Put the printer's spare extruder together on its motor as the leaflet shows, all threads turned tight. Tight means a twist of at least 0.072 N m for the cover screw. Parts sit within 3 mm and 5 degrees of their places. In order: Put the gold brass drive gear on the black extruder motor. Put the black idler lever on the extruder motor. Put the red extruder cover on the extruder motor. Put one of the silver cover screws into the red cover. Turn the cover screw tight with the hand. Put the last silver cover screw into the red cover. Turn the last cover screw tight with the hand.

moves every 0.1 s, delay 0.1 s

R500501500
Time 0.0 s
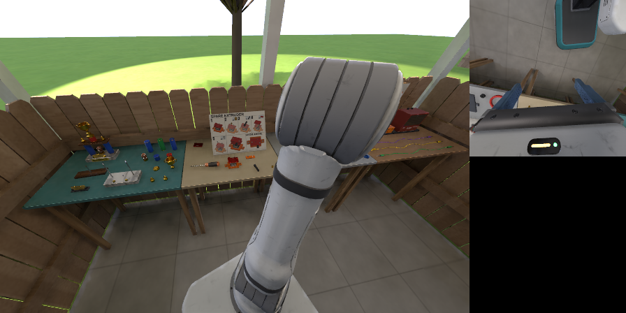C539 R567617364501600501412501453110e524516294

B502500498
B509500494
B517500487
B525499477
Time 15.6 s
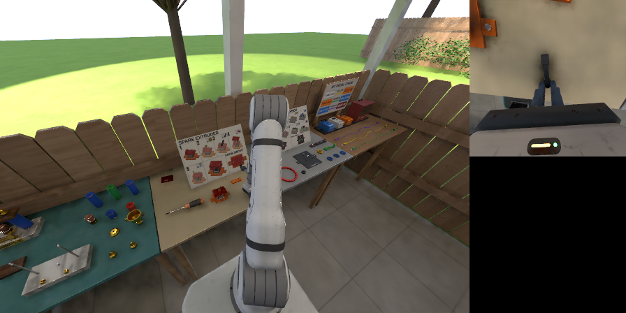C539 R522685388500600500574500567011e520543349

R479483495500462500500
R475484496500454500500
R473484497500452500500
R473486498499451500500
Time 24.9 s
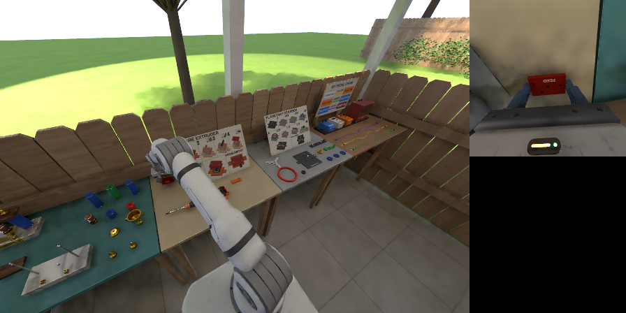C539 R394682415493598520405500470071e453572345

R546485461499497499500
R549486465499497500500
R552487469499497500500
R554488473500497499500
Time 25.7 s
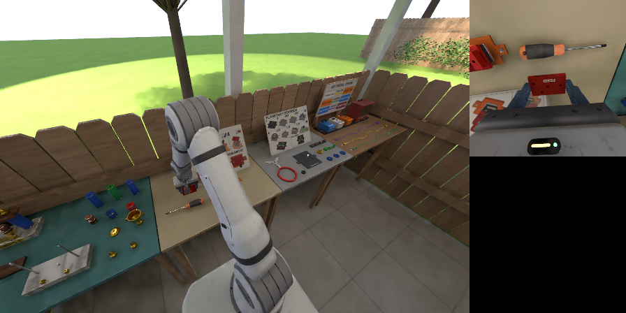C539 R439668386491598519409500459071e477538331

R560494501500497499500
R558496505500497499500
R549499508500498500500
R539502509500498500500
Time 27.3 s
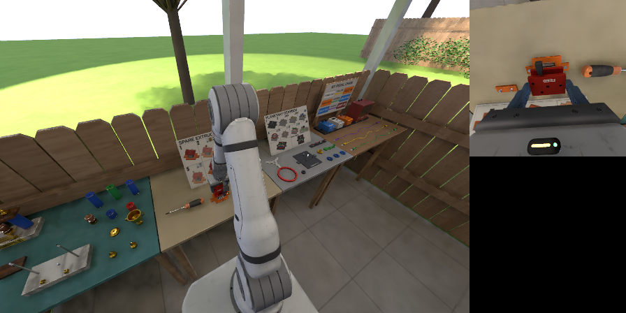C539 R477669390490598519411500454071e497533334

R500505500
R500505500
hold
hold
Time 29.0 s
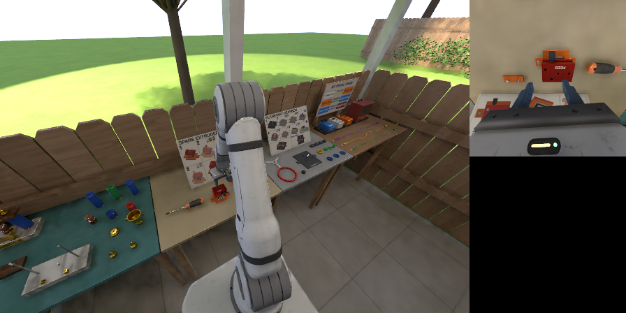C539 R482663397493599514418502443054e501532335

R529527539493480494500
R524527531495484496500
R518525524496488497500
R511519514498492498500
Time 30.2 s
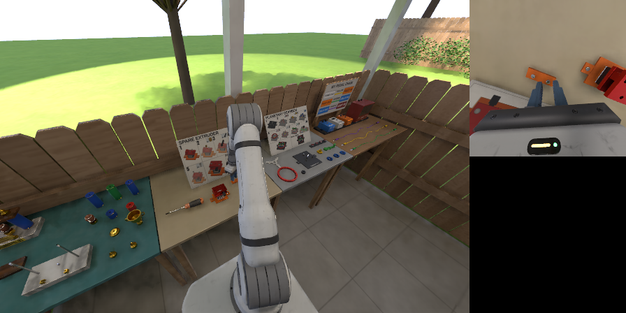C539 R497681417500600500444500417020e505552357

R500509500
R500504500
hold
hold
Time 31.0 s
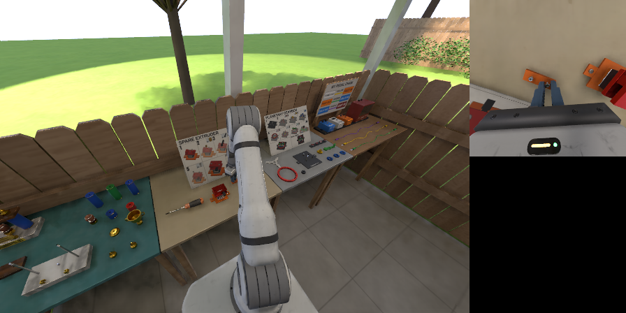C539 R497684417500600500444500417009e505554359

hold
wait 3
R499493500
R497484498500497500500
R488476494500488500500
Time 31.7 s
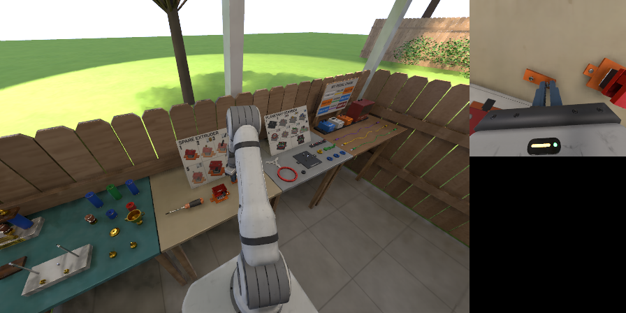C539 R497684417500600500444500417008e505554358

R478472488500479500500
R470471482500470500500
R468472475500464500500
R469474471500460500500
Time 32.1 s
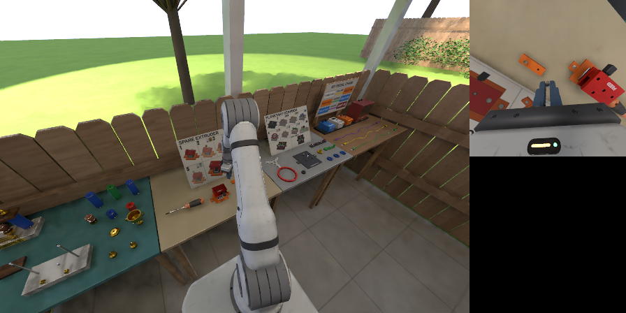C539 R488671412500600500470500404008e501545350

R471477468499459500500
R475482464499460501500
R479488463499462501500
R485497466500467500500
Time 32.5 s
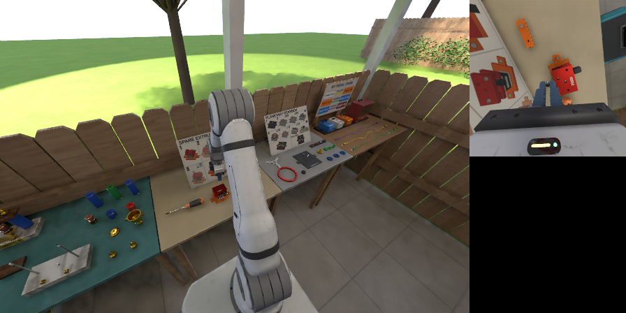C539 R476661398500600500530500404007e496536338

R491506473500475500500
R496511484499485500500
R499512493499494501500
R499508497500498500500
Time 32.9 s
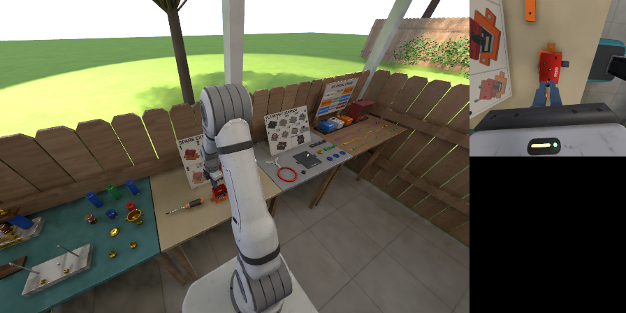C539 R471662387500600500563500422007e494533332

hold
R500501500500500500500
hold
hold
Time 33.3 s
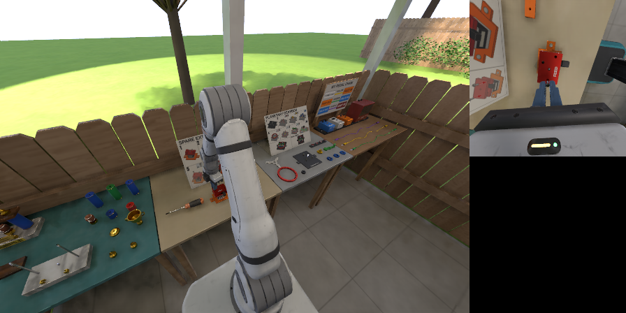C539 R471664386500600500564500424007e493533333

R500503500
R500506500
R500507500
R500506500
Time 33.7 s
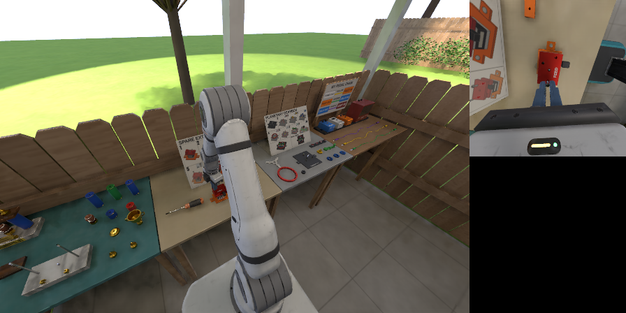C539 R471665386500600500564500423007e493534334

R500504500
hold
hold
hold
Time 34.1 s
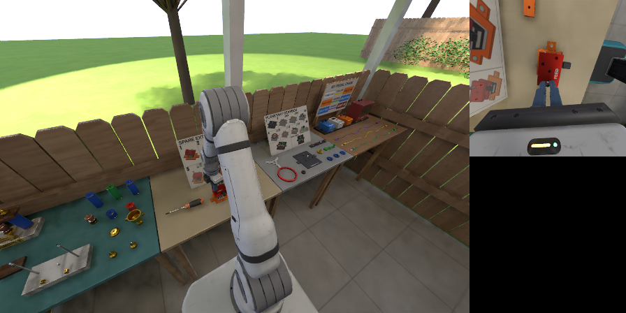C539 R471666386500600500564500423007e492535335

R500503500
R500506499
R500507499
R500505500
hold
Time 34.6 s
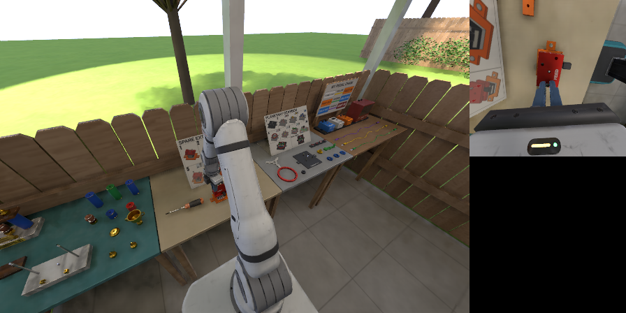C539 R471668386500600500564500423007e492535336

R500502501
hold
hold
R500502501501516500500
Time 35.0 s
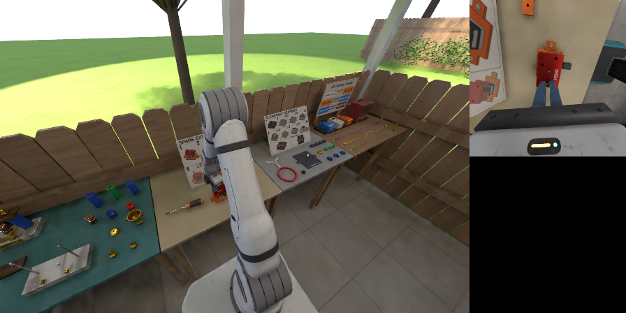C539 R471668386500600500564500423007e492535336

R500502500501532500500
R500502500500545500500
R500502500500554500500
R500502500500558499500
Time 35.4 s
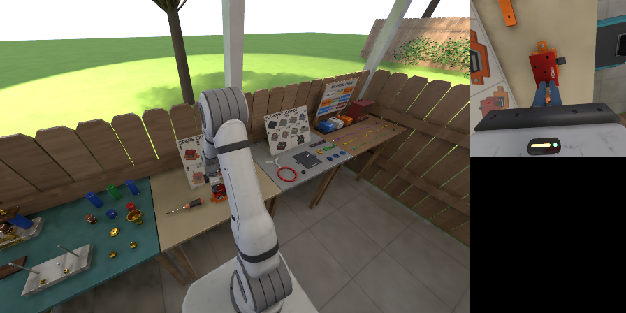C539 R471668386500600500529500404007e492535336

R500502500500558499500
R500502500500558500500
R500502500500558500500
R500502500500559500500
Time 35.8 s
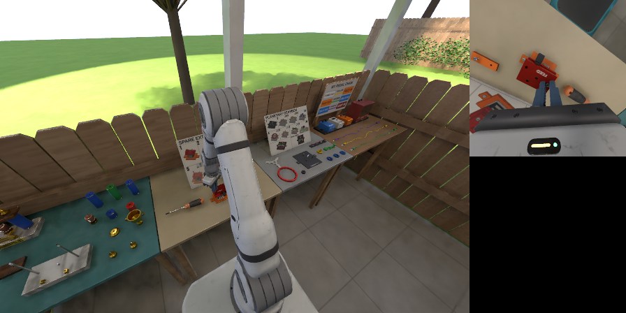C539 R471668386500600500447500415007e492535336

R500502500500559499500
R500502500500558499500
R500502500500558500500
R500502500500558500500
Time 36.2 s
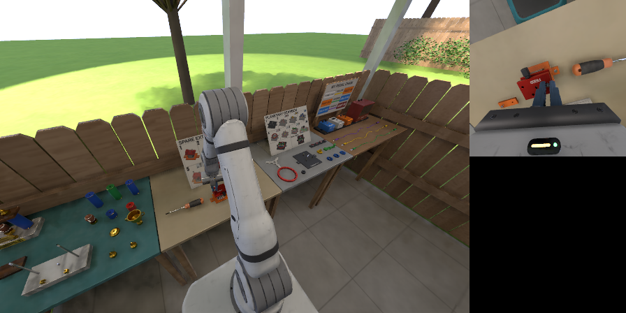C539 R471668386500600500403500475007e492535336

R500502500500558500500
R500502500500558499500
R500502500501558499500
R499502500501558500500
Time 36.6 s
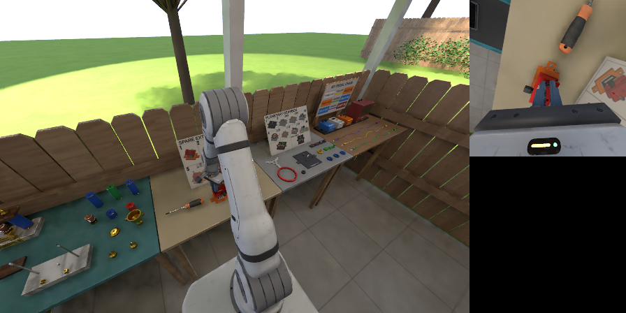C539 R471668386500600500424500565007e492536336

R499502500500558500500
R499501500500558500500
R499501500501558500500
R499501500501558500500
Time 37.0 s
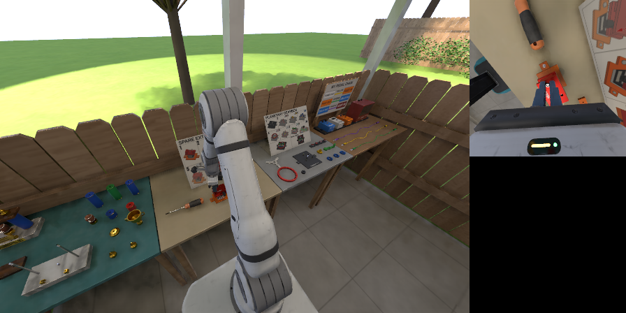C539 R471668386500600500489500599007e492535336

R499501500500557500500
R499501500500550500500
R499501500500539500510
R499501500500522500506
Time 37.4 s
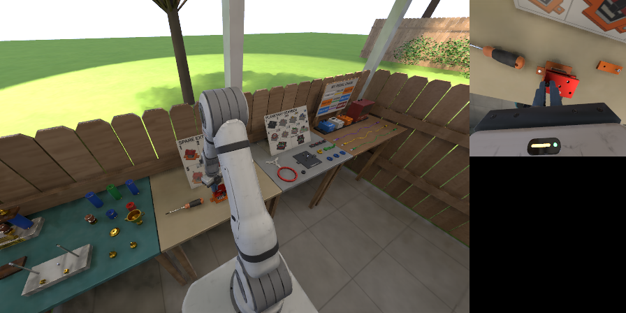C539 R471668386500600500573500569007e492535336

R499501500500508500500
hold
hold
hold
R501501500500484500500
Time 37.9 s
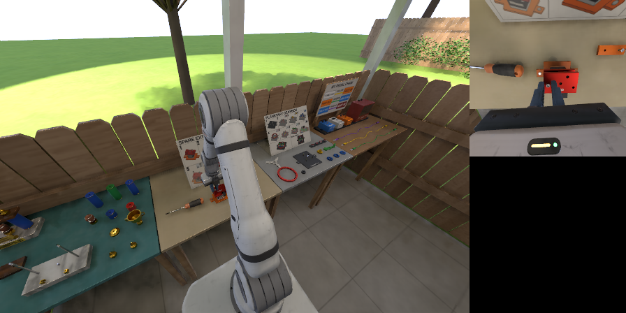C539 R471668386500600500585500553013e492535336

R501501500500466500500
R500501500500453500500
R500501500500445501500
R500501500500440501500
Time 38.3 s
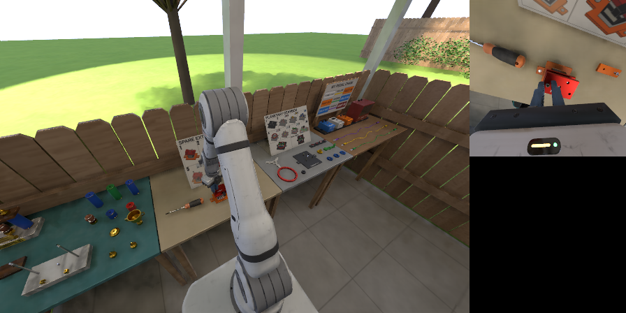C539 R471668386500600500556500583013e492535336

R500501500500439500500
R500501500500440500500
R500501500499440500500
R501501500499440501500
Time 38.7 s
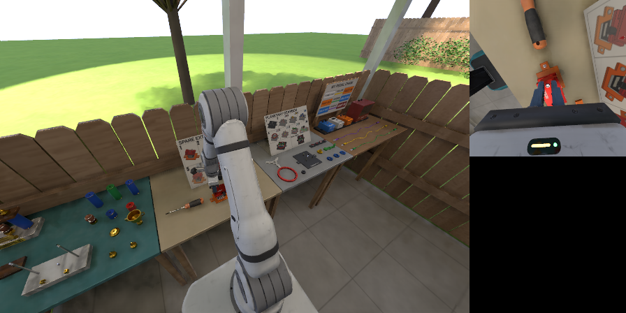C539 R471668386500600500470500596013e492535336

R500501500500439501500
R500501500500439501500
R500501500500440500500
R500501500500440500500
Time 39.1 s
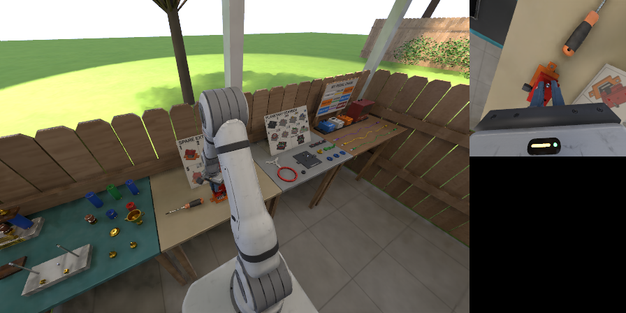C539 R471668386500600500407500536013e492535336

R500501500500439500500
R500501500500440500500
R500501500499440500500
R500501500499439500500
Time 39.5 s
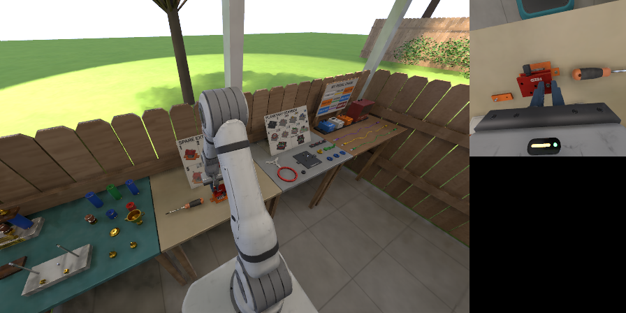C539 R471668386500600501413500450013e492535336

R500501500500439501500
R500501500500440501500
R500501500500440500500
R500501500500440500500
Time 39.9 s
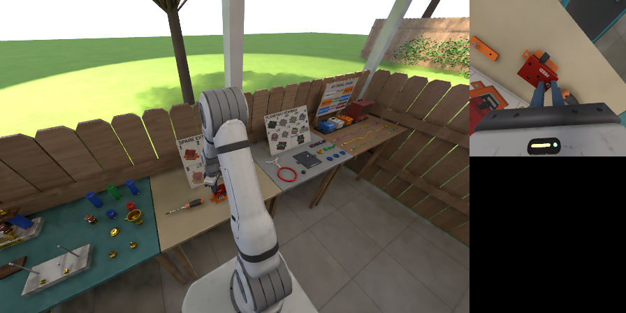C539 R471668386500600500485500401013e492535336

R500501499500440501500
R500501499500440501500
R500501500500439500500
R500501500500439500500
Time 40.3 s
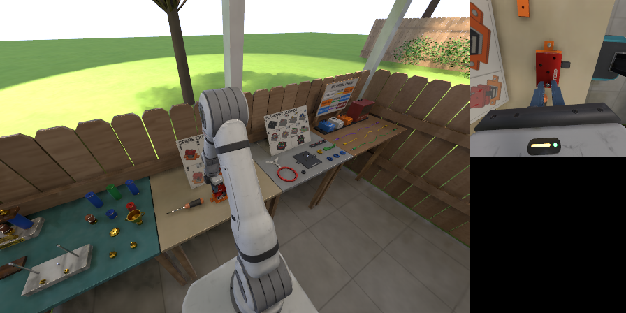C539 R471668386500600500567500426013e492535336

R500501500500441500500
R500501500500449500500
R500501500500459501486
R500501500499476501500
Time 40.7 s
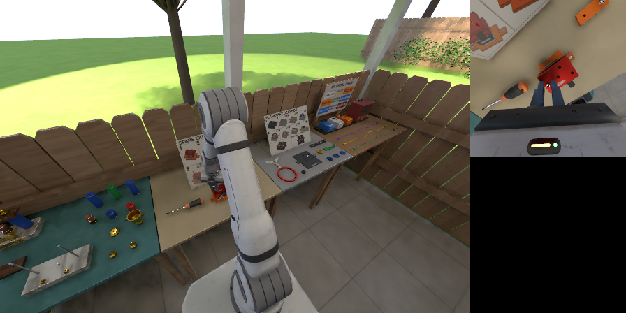C539 R471668386500600501600500501013e492535336

R500501500500492500500
hold
hold
hold
